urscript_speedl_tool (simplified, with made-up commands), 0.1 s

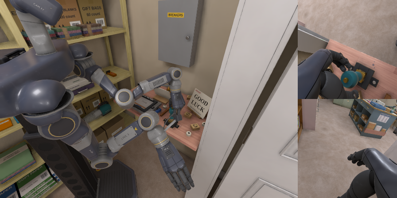R 106 539 272, 34 94 -2, 33 -14 -93, 96, tips 15 -12 123, 21 106 124, 4 106 125, -13 107 122, -28 104 102. L 124 557 654, -10 94 33, -29 -34 90, 52, tips 15 -14 124, 24 -80 126, 6 -80 125, -10 -40 64, -22 -39 58. Base. Camera 672, -2 58 82, 100 4 0

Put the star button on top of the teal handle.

right: speedl(in_tool([0.000, 0.000, 0.000, 0.00, 0.00, 0.00]), a=5)
right: rq_move(0)
right: set_thumb([0.000, 0.000, 0.000])
right: set_index([0.000, 0.000, 0.000])
right: set_middle([0.000, 0.000, 0.000])
right: set_ring([0.000, 0.000, 0.000])
right: set_little([0.000, 0.000, 0.000])
left: speedl(in_tool([-0.004, 0.000, 0.001, 0.00, 0.00, 0.00]), a=5)
left: rq_move(119)
left: set_thumb([0.000, 0.000, 0.000])
left: set_index([0.000, 0.000, 0.000])
left: set_middle([0.000, 0.000, 0.000])
left: set_ring([0.000, 0.001, 0.015])
left: set_little([-0.003, 0.001, 0.009])
set_base([0.000, 0.000, 0.00])
